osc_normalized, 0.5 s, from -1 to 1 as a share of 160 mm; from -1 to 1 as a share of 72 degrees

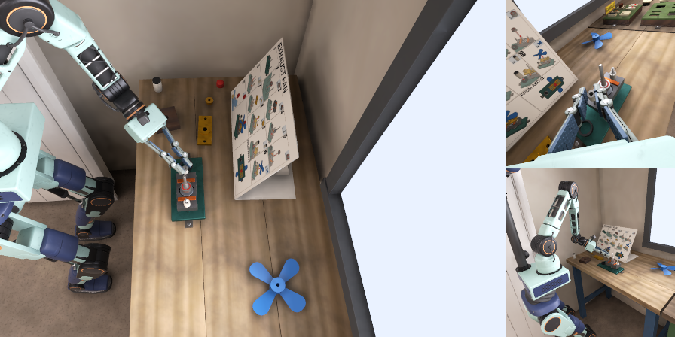R 498 -24 116, 59 -59 -55, -71 -71 0, 16. Base. Camera 568 -545 1058, 12 46 -88, 99 -11 8

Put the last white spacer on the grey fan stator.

[0.000, -0.001, -0.077, 0.000, 0.000, 0.000, 0.91, 0.000, 0.000, 0.000]
